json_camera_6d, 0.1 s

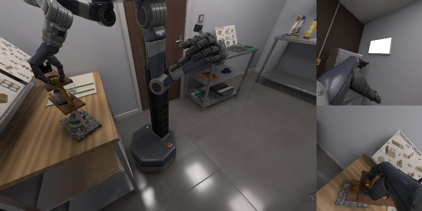R -420 -102 496, 5 78 62, -78 41 -46, 19, tips 15 25 124, 23 58 125, 6 60 125, -10 40 65, -22 39 59. L 54 -117 310, -84 52 -16, -14 9 99, 96, tips 15 12 123, 21 -106 124, 4 -106 125, -13 -107 122, -28 -104 102. Base. Camera 1385, -5 -78 -62
{"right": {"position": [-0.420, -0.102, 0.496], "rotation": [0.620, 0.465, -0.631, -0.783, 0.415, -0.463], "gripper": 0.019, "thumb": [0.015, 0.025, 0.124], "index": [0.023, 0.058, 0.125], "middle": [0.006, 0.060, 0.125], "ring": [-0.010, 0.040, 0.065], "little": [-0.022, 0.039, 0.059]}, "left": {"position": [0.054, -0.117, 0.310], "rotation": [-0.525, -0.851, -0.001, -0.141, 0.085, 0.986], "gripper": 0.096, "thumb": [0.015, 0.012, 0.123], "index": [0.021, -0.106, 0.124], "middle": [0.004, -0.106, 0.125], "ring": [-0.013, -0.107, 0.122], "little": [-0.028, -0.104, 0.102]}, "base": [0.000, 0.000, 0.000]}

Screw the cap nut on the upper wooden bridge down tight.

{"right": {"position": [-0.419, -0.102, 0.498], "rotation": [0.606, 0.474, -0.639, -0.794, 0.407, -0.452], "gripper": 0.002, "thumb": [0.018, 0.057, 0.112], "index": [0.021, 0.043, 0.118], "middle": [0.005, 0.045, 0.117], "ring": [-0.010, 0.040, 0.062], "little": [-0.020, 0.039, 0.056]}, "left": {"position": [0.054, -0.117, 0.310], "rotation": [-0.526, -0.850, 0.000, -0.140, 0.086, 0.986], "gripper": 0.096, "thumb": [0.015, 0.012, 0.123], "index": [0.021, -0.106, 0.124], "middle": [0.004, -0.106, 0.125], "ring": [-0.013, -0.107, 0.122], "little": [-0.028, -0.104, 0.102]}, "base": [0.000, 0.000, 0.000]}
